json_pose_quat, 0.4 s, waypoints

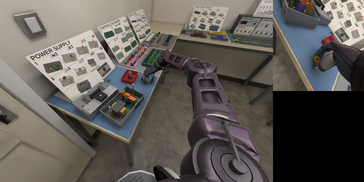R 547 -390 14, 0 0 -100, 50 87 0, 28, tips 12 19 104, 19 60 105, 5 60 105, -8 34 55, -18 33 50. Base. Head -31 46. Camera 120 -44 483, 60 -36 -72, -51 -86 0
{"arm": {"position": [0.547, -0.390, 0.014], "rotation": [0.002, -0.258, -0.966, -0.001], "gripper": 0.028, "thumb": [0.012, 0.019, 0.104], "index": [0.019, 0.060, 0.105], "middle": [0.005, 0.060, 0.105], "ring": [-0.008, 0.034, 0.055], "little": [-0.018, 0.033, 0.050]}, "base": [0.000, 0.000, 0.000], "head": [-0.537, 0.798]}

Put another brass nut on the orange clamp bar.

{"arm": {"gripper": 0.016, "thumb": [0.012, 0.026, 0.104], "index": [0.019, 0.053, 0.105], "middle": [0.005, 0.054, 0.105], "little": [-0.018, 0.033, 0.051]}}
